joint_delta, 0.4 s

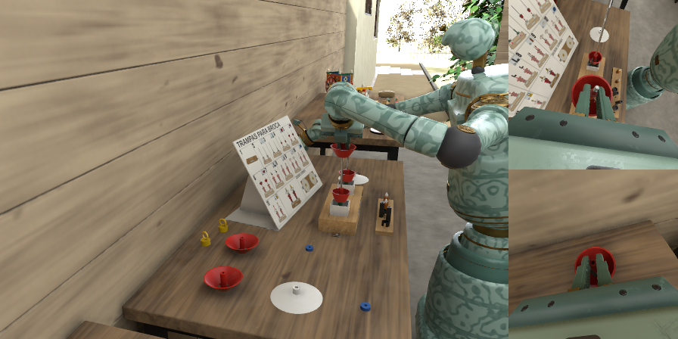R joints 79 23 -72 44 -151 36 30, 822 -267 788, 80 1 -60, 0 -100 -1, 13. L joints 96 73 -67 98 -84 102 -93, 492 299 1012, 2 -68 -73, -100 -1 -1, 13. Torso joints 215. Base. Camera 363 1494 1344, 30 -90 -33, -95 -31 -2

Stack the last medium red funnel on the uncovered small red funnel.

R500500500499501499500497 L421519446519534372472498 B500500500
